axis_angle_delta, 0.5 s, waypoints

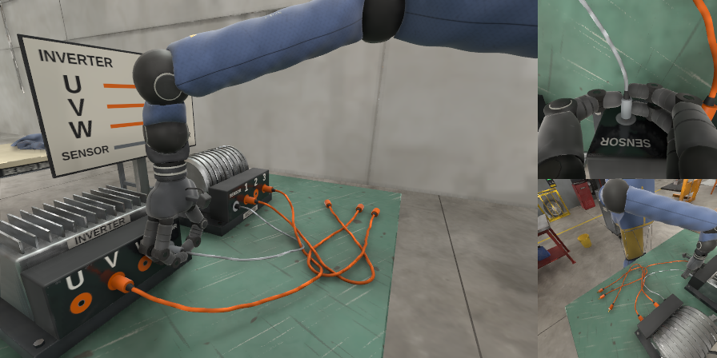R 838 79 59, 0 0 -100, -30 96 0, 6, tips 0 -17 158, 15 8 159, -15 14 160. Base. Camera 360 299 389, 67 -68 -30, -71 -70 1

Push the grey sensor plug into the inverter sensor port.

position: 0.9 0.3 0.1; rotation: 0.31 -0.95 -0.11 0.3; gripper: 0.0; thumb: 0.0 1.7 -1.1; index: 0.0 -1.3 -0.8; middle: 0.0 -1.6 -0.9
base: 0.0 0.0 0.0
